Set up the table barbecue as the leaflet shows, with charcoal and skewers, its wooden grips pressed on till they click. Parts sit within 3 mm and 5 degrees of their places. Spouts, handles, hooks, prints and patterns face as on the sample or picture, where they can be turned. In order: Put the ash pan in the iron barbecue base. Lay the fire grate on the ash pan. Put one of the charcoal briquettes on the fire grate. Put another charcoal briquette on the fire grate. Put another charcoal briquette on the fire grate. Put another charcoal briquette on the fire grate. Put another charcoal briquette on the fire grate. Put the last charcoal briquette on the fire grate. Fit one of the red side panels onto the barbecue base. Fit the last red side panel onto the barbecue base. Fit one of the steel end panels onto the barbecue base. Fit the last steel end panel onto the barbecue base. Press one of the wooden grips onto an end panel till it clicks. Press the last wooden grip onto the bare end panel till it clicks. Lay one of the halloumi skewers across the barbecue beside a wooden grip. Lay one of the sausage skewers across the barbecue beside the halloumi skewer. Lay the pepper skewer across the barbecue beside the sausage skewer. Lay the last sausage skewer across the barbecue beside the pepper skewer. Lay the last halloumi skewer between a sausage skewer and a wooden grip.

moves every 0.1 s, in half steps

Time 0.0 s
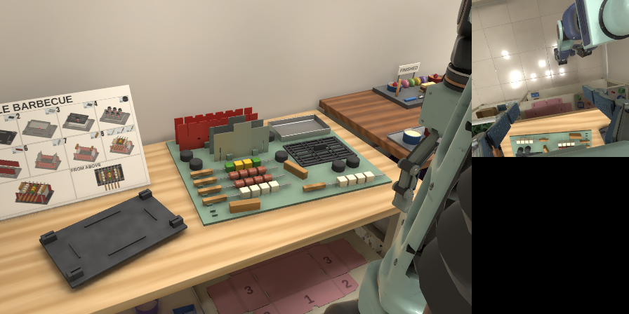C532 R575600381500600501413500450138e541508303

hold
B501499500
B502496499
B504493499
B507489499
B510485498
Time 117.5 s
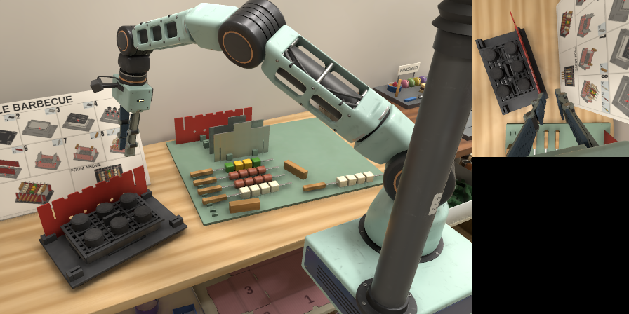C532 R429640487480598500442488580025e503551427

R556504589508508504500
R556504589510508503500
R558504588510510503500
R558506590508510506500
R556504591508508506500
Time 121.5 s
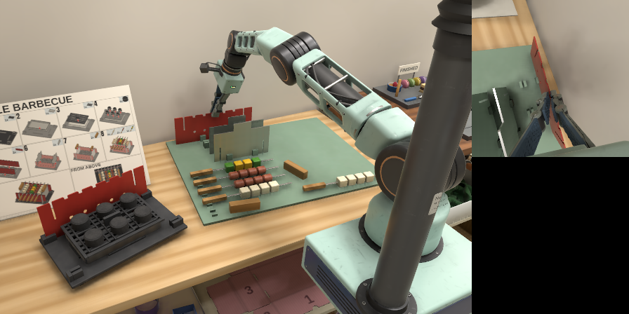C532 R482655572471591529469463587006e530577470

hold
R498490505
R498478507
R502468499
R506460485
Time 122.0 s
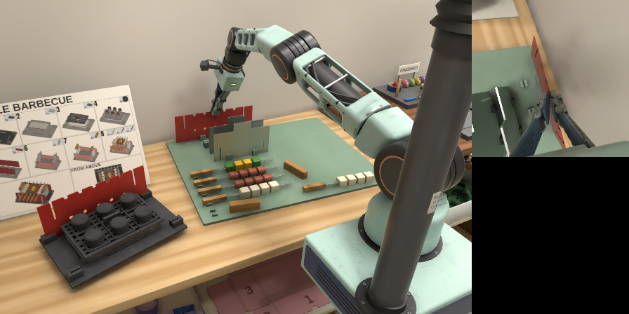C532 R482653572472592528469463588005e530576470

R505454477
R505442477e490438472
R506422487e497452478
R504404492
R499394496
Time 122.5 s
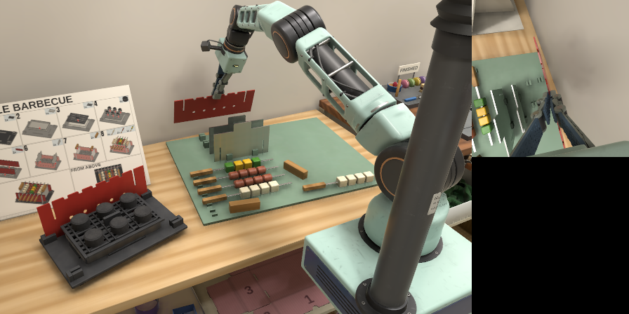C532 R483634568471591529468462587003e529562464

R495392487500498500500
R486408458498496501500
R476430430497494499500
R466454408495494498500
R466474402494494496500
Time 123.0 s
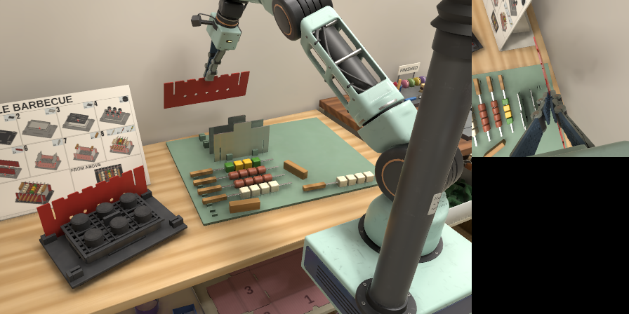C532 R477616551472593525464466587003e528547453

R467490399494492496500
R467496399492492496500
R467500399492492496500
R466504400493492498500
R464506396493492498500
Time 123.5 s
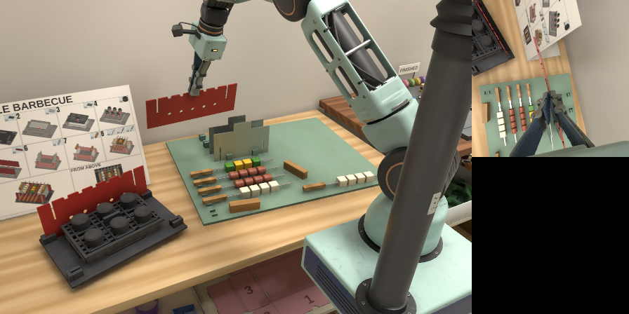C532 R468617523473595517457472586003e525534436

R465506398494492496500
R467506397494492496500
R467506399492492496500
R467506399492490496500e495482453
R465506398493492498500
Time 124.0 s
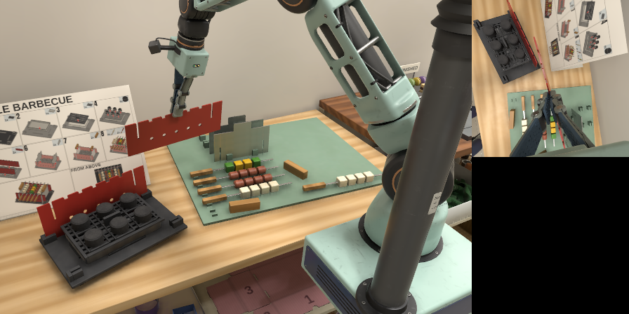C532 R458620495476597510449479584003e524527421

R465504398493492498500
R467504399492492496500
R466506400492492496500
R467508397494492496500
R467506397495492498500
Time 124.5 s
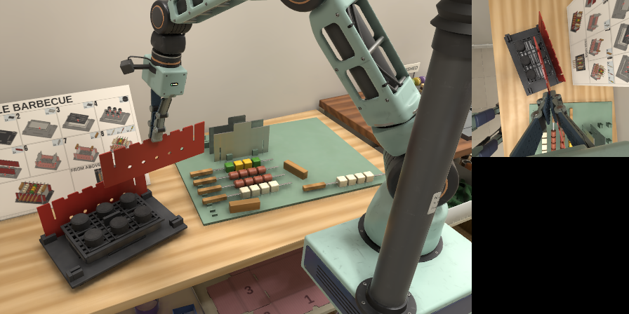C532 R449622467479598503443486581003e524524410

R467506399493492498500
R466512402493492498500
R467520404492492496500
R468528405492492496500
R469536411495492498500
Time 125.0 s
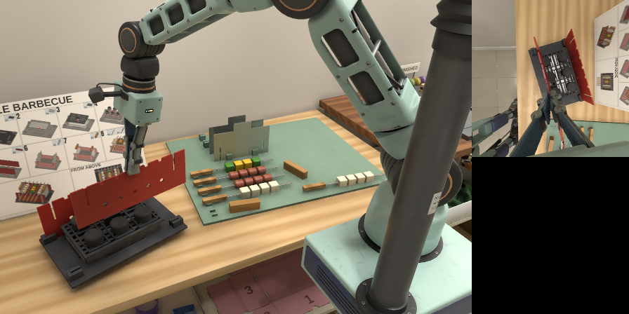C532 R439629440483598495437493577003e521525402

R477552426496494499500
R484558448496496499500
R493548475
R499530492
R502512499
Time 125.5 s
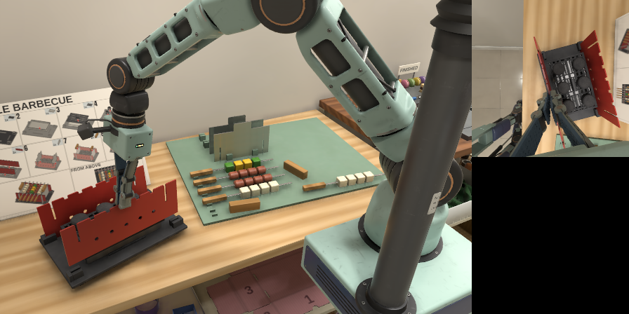C532 R436641430483598492435495575003e515529400

hold
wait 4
R501494502
hold
hold
hold
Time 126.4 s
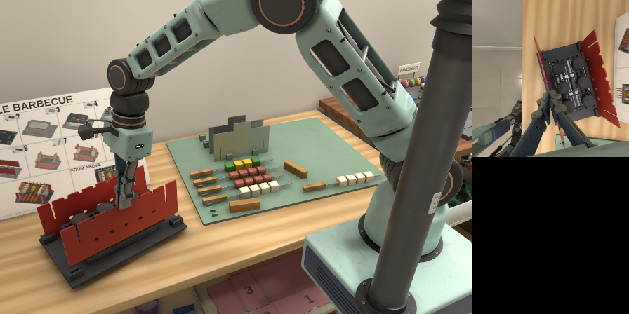C532 R436642431483598492435495575003e515529400

R502502499502500499500
R502508499504500501500
R500514500504500501500
R501514502504502501500
R503512501
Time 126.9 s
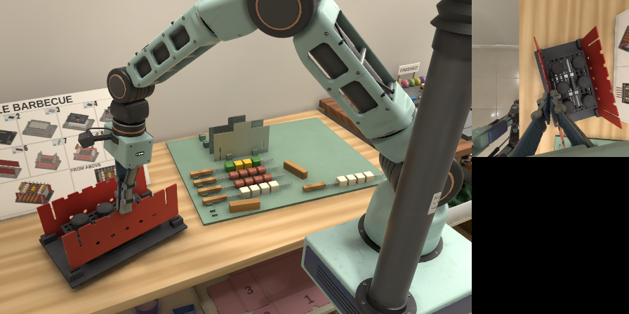C532 R436645431483598496435492576003e514530399

R502506499502500499500
R501500497
R503496497
R505496496
hold
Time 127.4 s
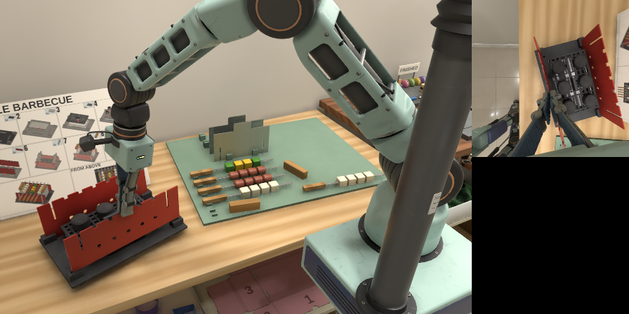C532 R437647430484599497435492576003e513530398

R497498499
R494500500
R494500502498500501500
R499500503499500503500
R502498499
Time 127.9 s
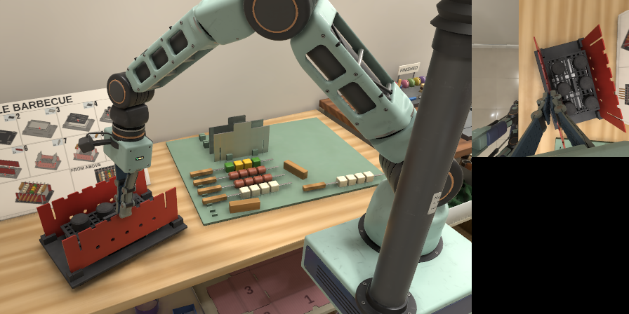C532 R435648431483598495435492576003e512531399

R505496496
R504494494
R503496497
R503498501498500501500
R501500504
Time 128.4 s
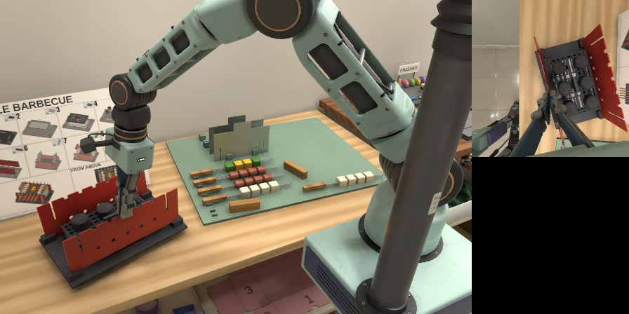C532 R436648430483598495435492576003e513530399

R501502504499500503500
R501502502
R503500501
hold
hold
hold
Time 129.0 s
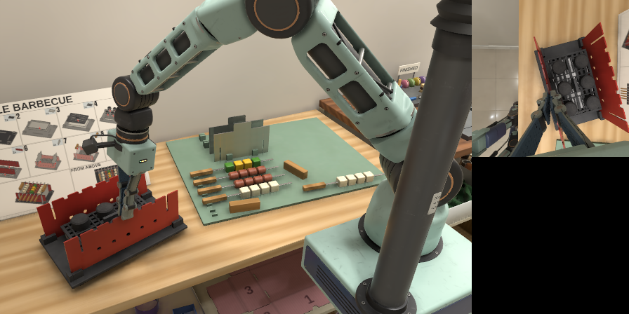C532 R436649431482598495435492576003e513531400

R499498503499500498500
R499502503497500497500
R498506505
R498506505496500499500
R497504503497500497500e486514503
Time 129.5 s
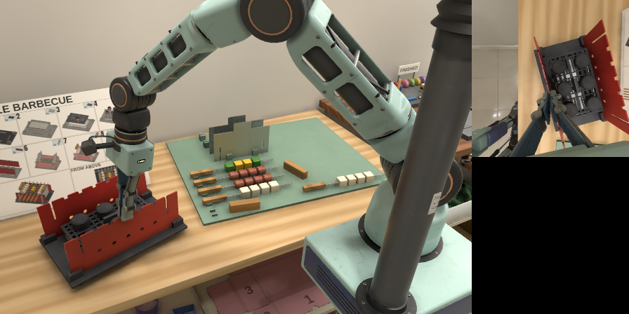C532 R436651431484598493435495576003e511533402

R499508503497500497519e487512498
Re494506500
R502504499
hold
hold
